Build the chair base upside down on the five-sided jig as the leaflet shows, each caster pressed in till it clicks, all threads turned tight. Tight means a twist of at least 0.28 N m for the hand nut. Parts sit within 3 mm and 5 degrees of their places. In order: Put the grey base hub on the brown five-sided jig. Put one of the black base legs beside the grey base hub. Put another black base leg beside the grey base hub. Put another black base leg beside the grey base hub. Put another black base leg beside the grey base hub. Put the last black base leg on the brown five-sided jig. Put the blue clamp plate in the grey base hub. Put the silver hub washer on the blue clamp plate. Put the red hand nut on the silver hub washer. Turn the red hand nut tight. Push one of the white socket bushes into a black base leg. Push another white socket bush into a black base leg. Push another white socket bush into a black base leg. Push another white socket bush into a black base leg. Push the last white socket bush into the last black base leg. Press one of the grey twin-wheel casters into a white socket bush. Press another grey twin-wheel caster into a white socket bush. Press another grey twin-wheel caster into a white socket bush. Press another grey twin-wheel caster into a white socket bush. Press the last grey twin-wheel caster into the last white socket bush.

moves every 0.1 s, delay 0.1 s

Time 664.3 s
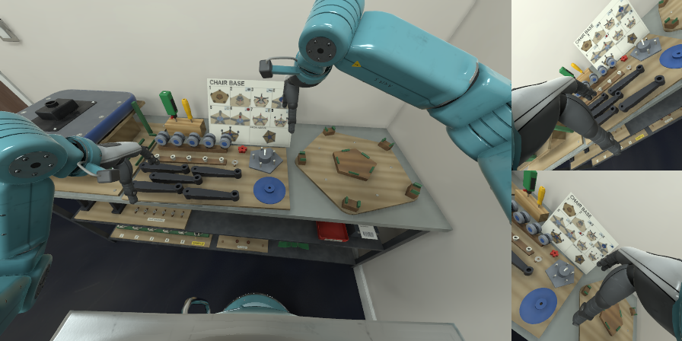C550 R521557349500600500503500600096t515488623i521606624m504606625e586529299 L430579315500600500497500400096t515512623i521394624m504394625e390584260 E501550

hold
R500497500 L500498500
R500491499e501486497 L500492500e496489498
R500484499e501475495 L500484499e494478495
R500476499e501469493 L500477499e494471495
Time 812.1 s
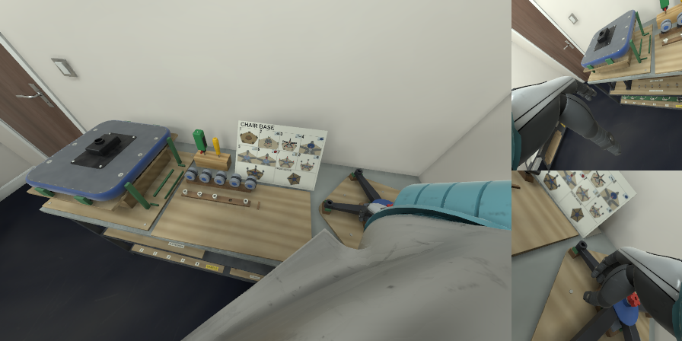C548 R596643317500600498492502600031t515524624i521570625m504570626e587585224 L365588241500600500556500417096t515512623i521394624m504394625e397576161 E466548

R437502520501486501500e505509518
R437501520501486501500e521500524
R438502519500486501500e521502531
R438503519500486500500e509511536
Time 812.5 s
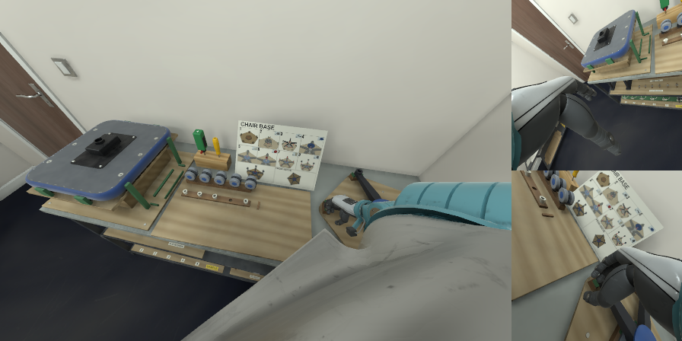C548 R569643325500600499472501596031t515524624i521570625m504570626e589589231 L365588241500600500556500417096t515512623i521394624m504394625e397576161 E466548

R437503519500486500500e498518539
R437502519500486501500e489522540
R438502520500486501500
R438503520500486501500
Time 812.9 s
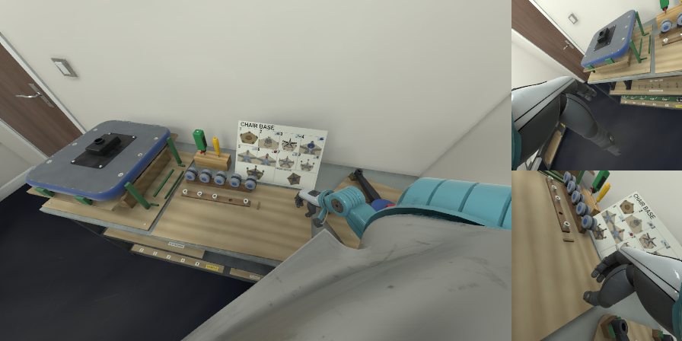C548 R542645333500600499453501588031t515524624i521570625m504570626e589595247 L365588241500600500556500417096t515512623i521394624m504394625e397576161 E466548

R438503519500486500500
R438503519500486500500
R438503519500486501500
R438503520500486501500
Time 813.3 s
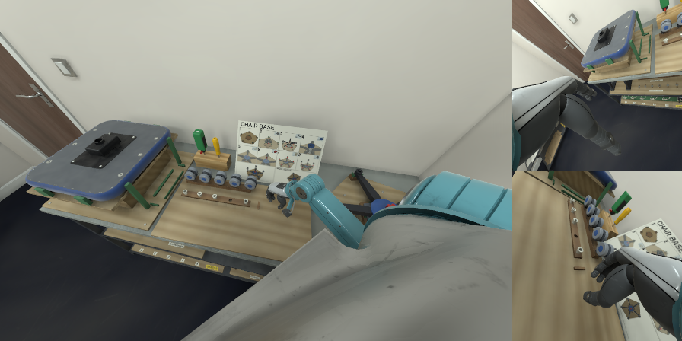C548 R516646342501600498436502576031t515524624i521570625m504570626e578604266 L365588241500600500556500417096t515512623i521394624m504394625e397576161 E466548

R437503519501486501500e458506538
R437503519501487501500e455502536
R437503519500487501500e454497536
R438503519500486501500e453492537
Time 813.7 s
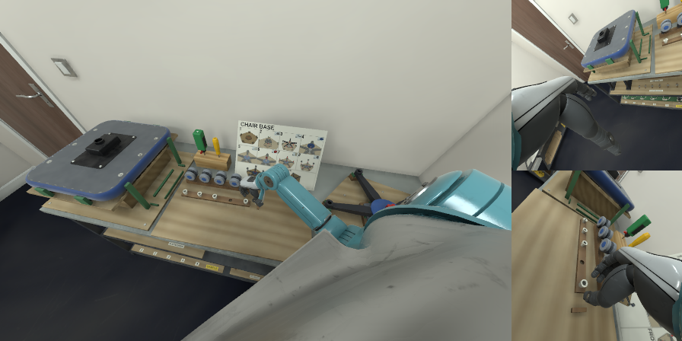C548 R489648350500600499422501562031t515524624i521570625m504570626e560606283 L365588241500600500556500417096t515512623i521394624m504394625e397576161 E466548

R437503519500486501500e456486540
R438503518500486501500e459478543
R442503518501487501500e459472541
R453503515501490501500
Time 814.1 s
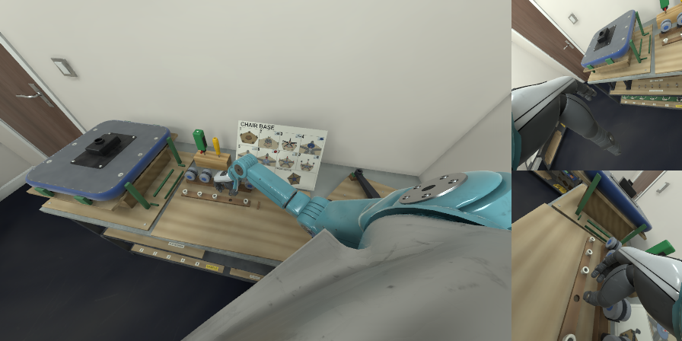C548 R463649358501600499410501544031t515524624i521570625m504570625e541600301 L365588241500600500556500417096t515512623i521394624m504394625e397576161 E466548

R466502511500493501500
R481501505500496501500
hold
hold
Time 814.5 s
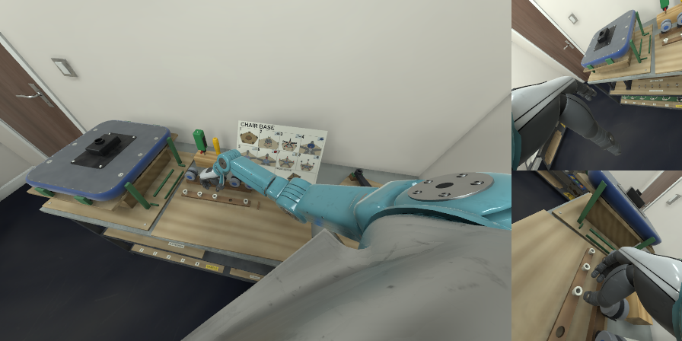C548 R451650362500600499407501536031t515524624i521570625m504570625e527591309 L365588241500600500556500417096t515512623i521394624m504394625e397576161 E466548

hold
R501511499
R500521498501500501500
R500525497
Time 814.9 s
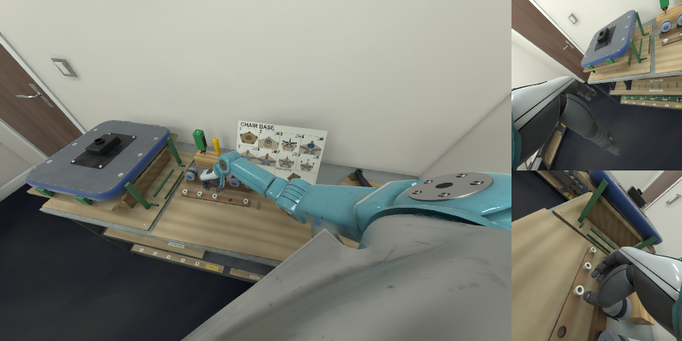C548 R451653362500600500407500536031t515524624i521570625m504570625e527591309 L365588241500600500556500417096t515512623i521394624m504394625e397576161 E466548

R500523498
R500520500
R500516501
R500509500
